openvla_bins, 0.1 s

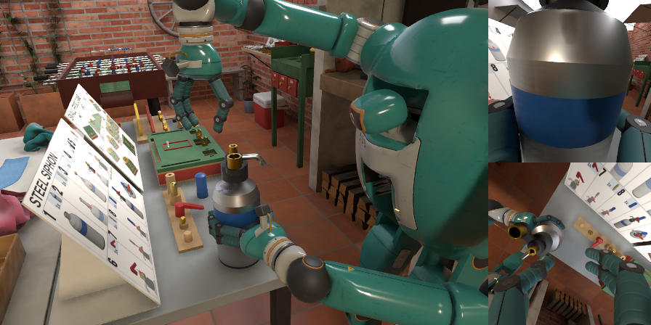R -78 -78 649, 4 90 44, -87 -19 46, 46, tips 0 -32 145, 12 31 146, -12 32 146. L -25 108 717, -55 -34 76, 83 -27 48, 74, tips 0 46 145, 12 -45 146, -12 -45 146. Base. Camera 501, -4 -90 -43

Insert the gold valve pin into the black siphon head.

121 138 139 127 112 120 61 128 129 128 128 127 128 128 127 128 128 128 128 128 128 128 118 128 128 128 128 128 128 128 128 128 128 128 128
